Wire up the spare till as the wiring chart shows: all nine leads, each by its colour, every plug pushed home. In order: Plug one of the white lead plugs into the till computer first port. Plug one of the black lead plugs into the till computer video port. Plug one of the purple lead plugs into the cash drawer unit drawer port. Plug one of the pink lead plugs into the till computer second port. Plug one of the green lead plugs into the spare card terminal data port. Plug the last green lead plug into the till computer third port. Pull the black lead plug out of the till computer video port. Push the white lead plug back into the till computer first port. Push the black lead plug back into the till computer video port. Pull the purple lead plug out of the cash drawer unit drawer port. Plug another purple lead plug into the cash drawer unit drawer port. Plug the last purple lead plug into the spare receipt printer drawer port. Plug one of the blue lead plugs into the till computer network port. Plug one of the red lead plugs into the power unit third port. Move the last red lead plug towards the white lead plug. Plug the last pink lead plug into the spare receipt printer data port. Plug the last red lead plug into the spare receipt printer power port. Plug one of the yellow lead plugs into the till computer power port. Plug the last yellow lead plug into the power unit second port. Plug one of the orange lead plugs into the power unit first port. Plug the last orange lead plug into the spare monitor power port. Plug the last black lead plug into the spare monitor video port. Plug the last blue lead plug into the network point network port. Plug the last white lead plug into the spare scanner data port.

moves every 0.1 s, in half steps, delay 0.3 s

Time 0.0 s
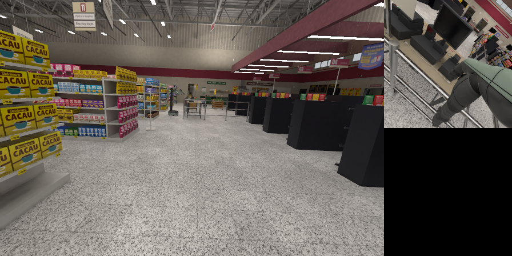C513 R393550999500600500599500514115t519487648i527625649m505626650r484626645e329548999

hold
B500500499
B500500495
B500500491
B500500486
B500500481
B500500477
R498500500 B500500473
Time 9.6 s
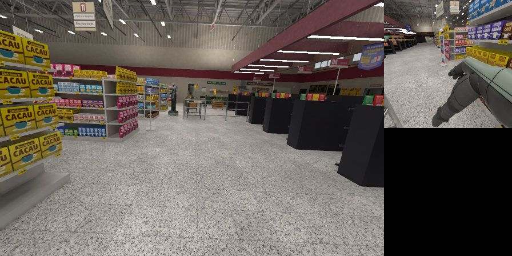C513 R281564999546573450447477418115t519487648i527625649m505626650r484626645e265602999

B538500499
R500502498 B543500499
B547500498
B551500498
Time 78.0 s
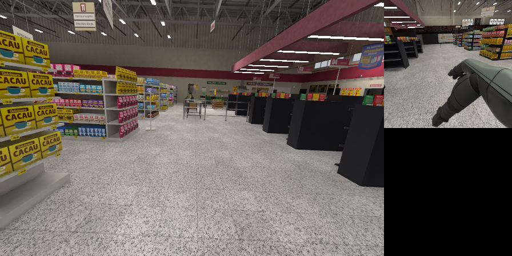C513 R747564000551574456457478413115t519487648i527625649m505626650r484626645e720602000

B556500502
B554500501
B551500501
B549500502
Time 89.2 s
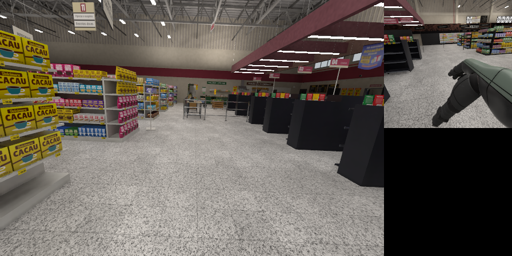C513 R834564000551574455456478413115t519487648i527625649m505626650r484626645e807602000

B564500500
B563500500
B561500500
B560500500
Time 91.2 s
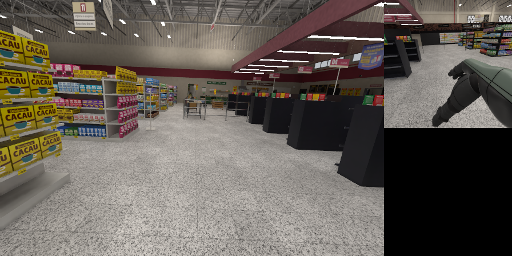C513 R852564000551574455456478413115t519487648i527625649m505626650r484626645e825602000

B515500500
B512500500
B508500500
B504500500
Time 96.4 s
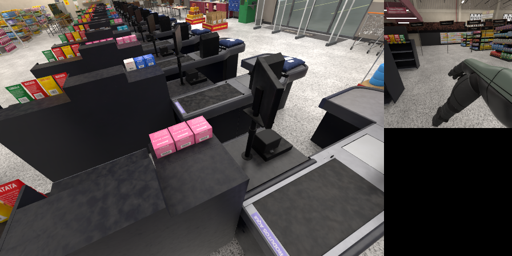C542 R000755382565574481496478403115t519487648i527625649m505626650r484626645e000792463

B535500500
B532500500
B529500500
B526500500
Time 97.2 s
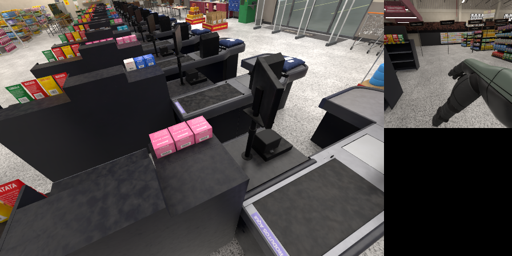C542 R000755355565574481496478403115t519487648i527625649m505626650r484626645e000792437

B509500500
B505500500
hold
hold
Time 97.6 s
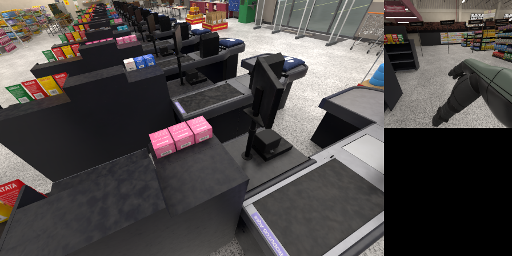C542 R000755349565574480496478403115t519487648i527625649m505626650r484626645e000792431

hold
B501500500
B503500500
B506500500
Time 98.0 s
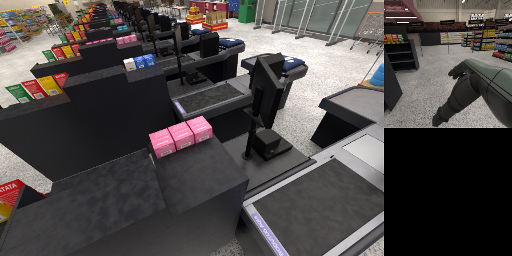C542 R000755348565574480496478403115t519487648i527625649m505626650r484626645e000792430

B510500500
B513500500
B515500500
B518500500
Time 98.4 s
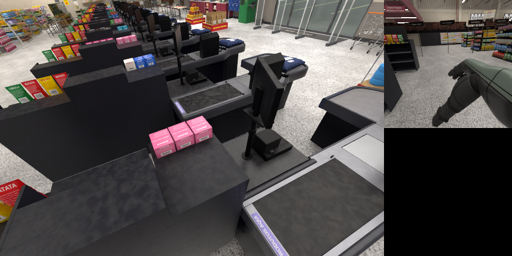C542 R000755347565574480496478403115t519487648i527625649m505626650r484626645e000792429

B521500499
B524500499
B526500500
B529500500
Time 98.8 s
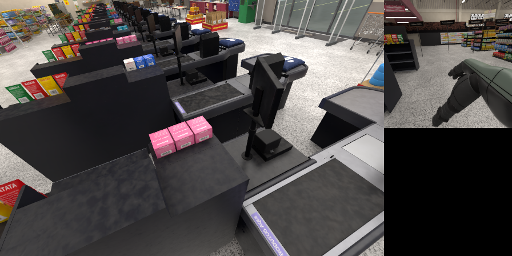C542 R000755341565574480496478403115t519487648i527625649m505626650r484626645e000792423

B532500500
B535500500
B537500499
B539500499
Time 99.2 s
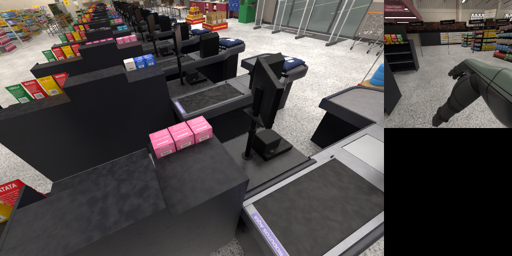C542 R000755332565574480496478403115t519487648i527625649m505626650r484626645e000792413

B542500500
B544500500
B546500499
B548500499
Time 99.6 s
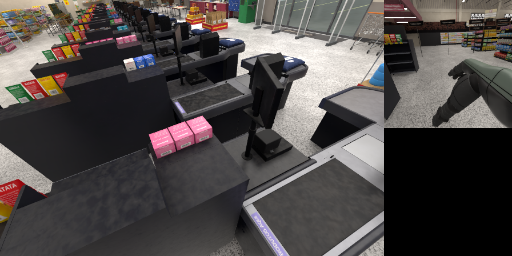C542 R000755318565574480496478403115t519487648i527625649m505626650r484626645e000792399

B550500500
B553500500
B555500499
B556500499
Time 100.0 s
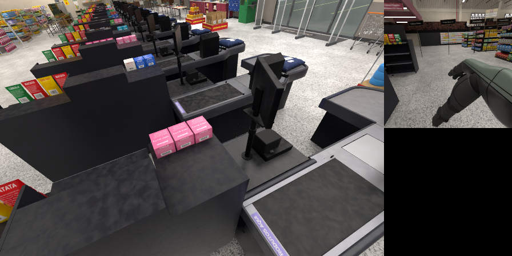C542 R000755300565574480496478403115t519487648i527625649m505626650r484626645e000792382

B557500499
B558500500
B560500500
B562500499
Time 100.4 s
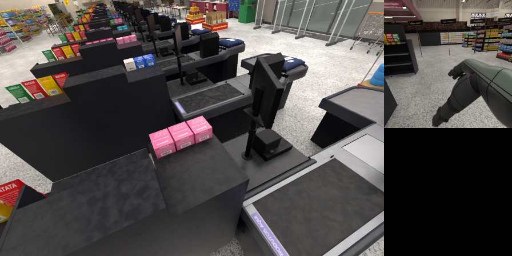C542 R000755280565574480495478403115t519487648i527625649m505626650r484626645e000792362

B563500499
B564500499
B564500499
B565500500
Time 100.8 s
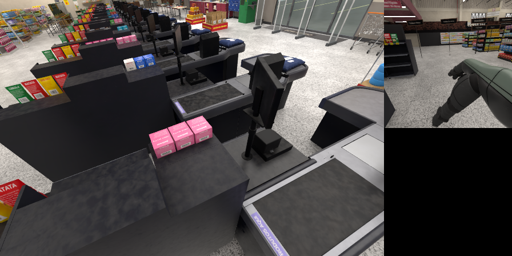C542 R000755257565574480495478403115t519487648i527625649m505626650r484626645e000792339

B566500500
B567500499
B567500499
B567500499
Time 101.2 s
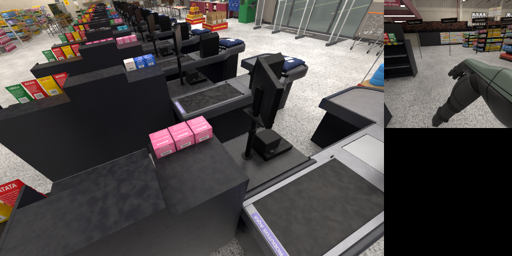C542 R000755233565574480495478403115t519487648i527625649m505626650r484626645e000792315

B567500499
B567500499
B567500500
B566500500
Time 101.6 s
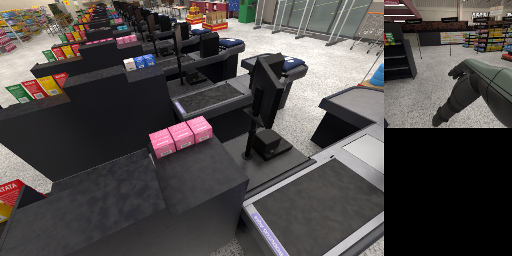C542 R000755207565574480495478403115t519487648i527625649m505626650r484626645e000792290

B566500499
B566500499
B565500499
B564500499
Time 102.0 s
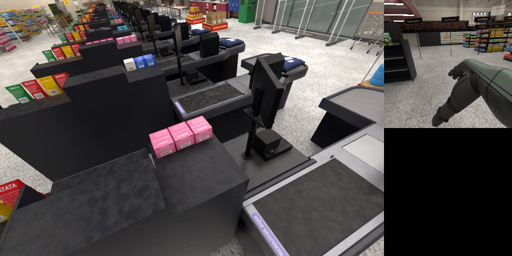C542 R000755182564574480495478403115t519487648i527625649m505626650r484626645e000792264

B563500500
B562500500
B561500499
B559500499
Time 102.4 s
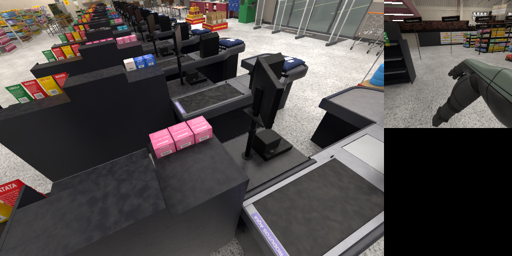C542 R000755157564574479495478403115t519487648i527625649m505626650r484626645e000792240

B558500499
B557500500
B555500500
B553500499
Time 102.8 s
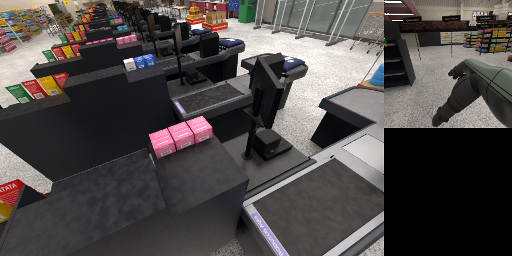C542 R000755134564574479494478403115t519487648i527625649m505626650r484626645e000792217

B551500499
B549500500
B547500500
B545500499
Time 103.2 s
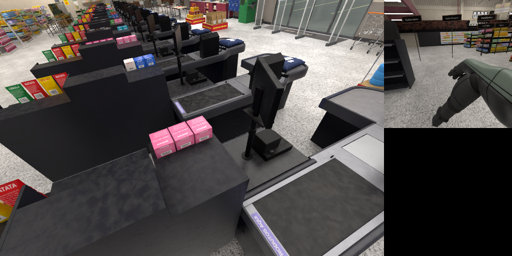C542 R000755113564574479494478403115t519487648i527625649m505626650r484626645e000792196

B543500499
B540500500
B538500500
B535500500
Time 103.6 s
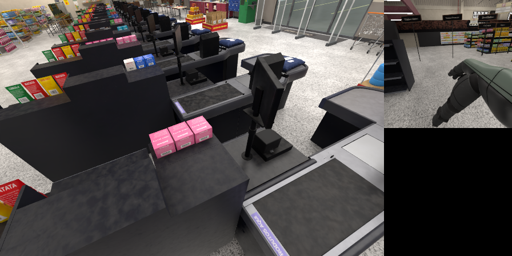C542 R000755095564574479494478403115t519487648i527625649m505626650r484626645e000792178

B533500500
B530500499
B528500499
B525500500
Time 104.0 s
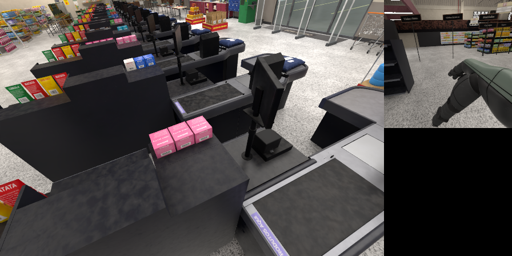C542 R000755080564574479494478403115t519487648i527625649m505626650r484626645e000792163

B522500500
B519500500
B517500500
B514500500
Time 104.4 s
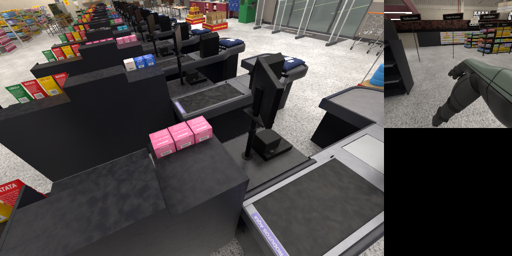C542 R000755069564574479494478403115t519487648i527625649m505626650r484626645e000792152

B510500500
B507500500
B505500500
hold
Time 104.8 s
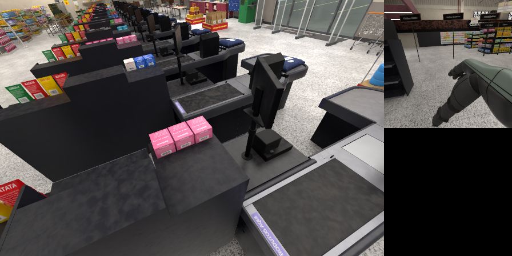C542 R000755063564574479494478403115t519487648i527625649m505626650r484626645e000792146

B502500500
B505500500
B508500500
B511500500
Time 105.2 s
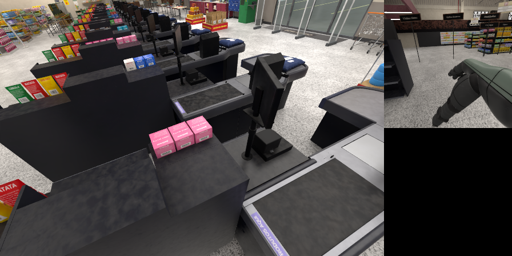C542 R000755061564574479494478403115t519487648i527625649m505626650r484626645e000792144

B515500500
B519500500
B523500500
B526500500
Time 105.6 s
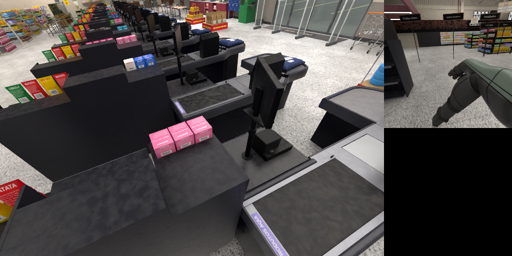C542 R000755058564574479494478403115t519487648i527625649m505626650r484626645e000792141

B528500500
B531500499
B535500499
B538500500
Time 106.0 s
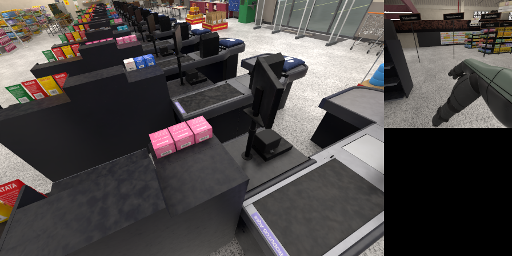C542 R000755050564574479494478403115t519487648i527625649m505626650r484626645e000792133

B541500500
B543500500
B546500499
B548500499
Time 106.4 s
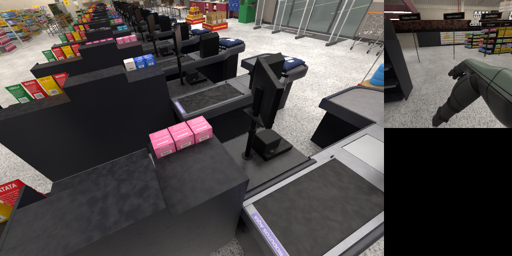C542 R000755037564574479494478403115t519487648i527625649m505626650r484626645e000792120

B551500500
B553500500
B555500499
B557500499
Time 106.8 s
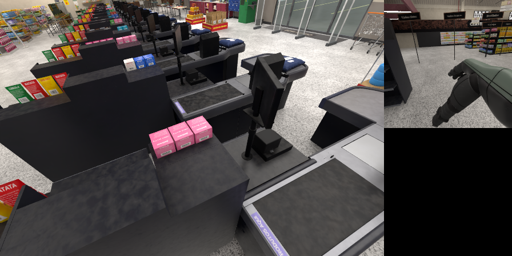C542 R000755019564574479494478403115t519487648i527625649m505626650r484626645e000792103

B559500500
B560500500
B561500500
B563500499
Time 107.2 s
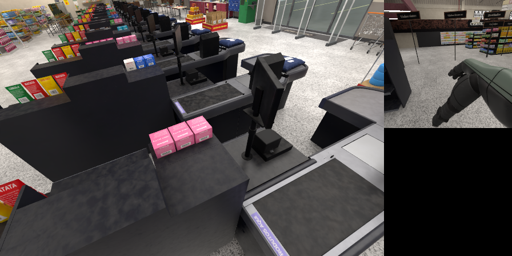C542 R000755000564574479493478403115t519487648i527625649m505626650r484626645e000792082

B564500499
B565500499
B565500500
B566500500
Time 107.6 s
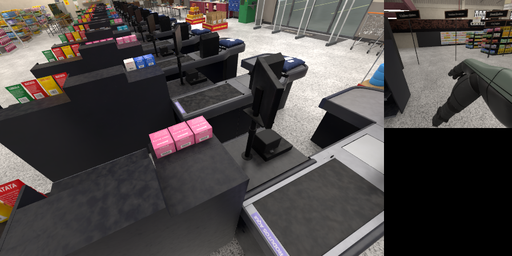C542 R000755000564574479493478403115t519487648i527625649m505626650r484626645e000792058

B567500500
B567500499
B566500499
B566500499
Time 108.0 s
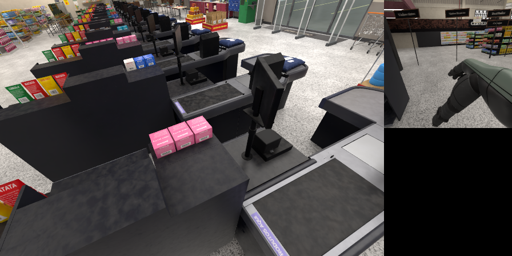C542 R000755000564574479493478403115t519487648i527625649m505626650r484626645e000792033

B566500500
B565500500
B564500500
B564500499
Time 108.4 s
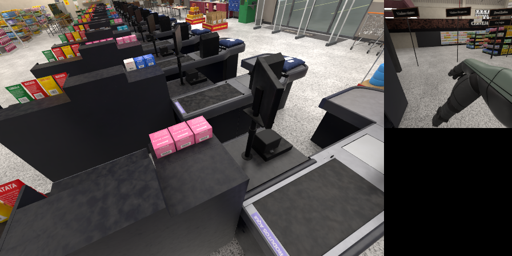C542 R015755000564574479493478403115t519487648i527625649m505626650r484626645e000792008

B563500499
B562500499
B560500500
B558500500
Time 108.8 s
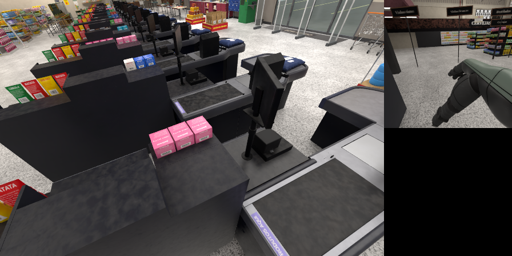C542 R030755000564574478493478403115t519487648i527625649m505626650r484626645e000792000

B556500500
B554500499
B552500499
B550500500
